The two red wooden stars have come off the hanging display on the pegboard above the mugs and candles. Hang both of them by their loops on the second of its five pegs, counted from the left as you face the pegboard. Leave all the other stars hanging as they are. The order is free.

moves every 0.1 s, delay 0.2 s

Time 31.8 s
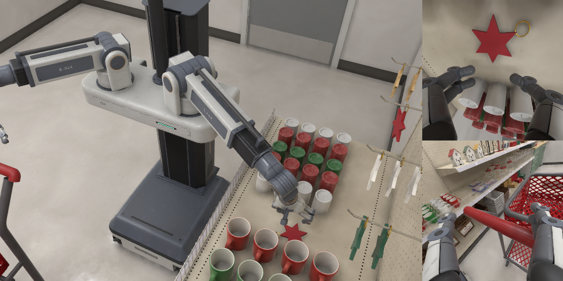C545 R326705452526530408403513477126t500425646i512574647m488574647e331688521 L572779439531594516411523538056t500537635i512464636m488464636e538716448

L500499501485456493500
L499499501487459494500
L500499500488464494500
L500499500489471494500
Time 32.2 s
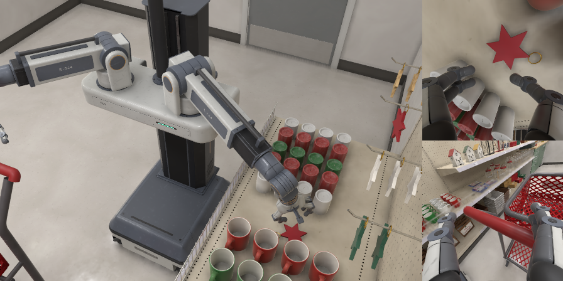C545 R326705452526530408403513477126t500425646i512574647m488574647e331688521 L572779439531594516409534477056t500537635i512464636m488464636e538716448

L502501498488479494500
L505503494486487492500
L507504492485493491500
L508505491484497490500
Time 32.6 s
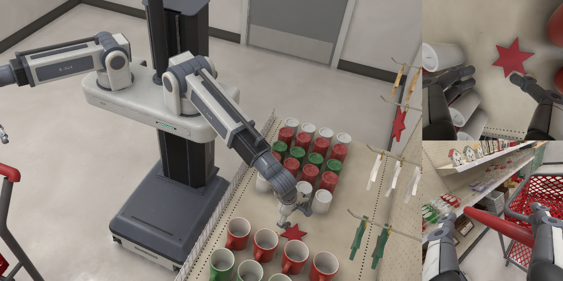C545 R326705452526530408403513477126t500425646i512574647m488574647e331688521 L572779438533594513431533435056t500537635i512464636m488464636e537716449

L508506491483499490500
L508506490482499490500
L508506491482499491500
L508505491483498492500
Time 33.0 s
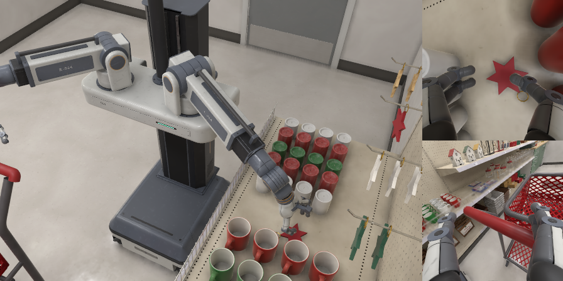C545 R326705452526530408403513477126t500425646i512574647m488574647e331688521 L576782433547588491441524423056t500537635i512464636m488464636e533720456

L507504493486498494500
L504503495490499496500
L502501498494500498500
L501500499496500499500
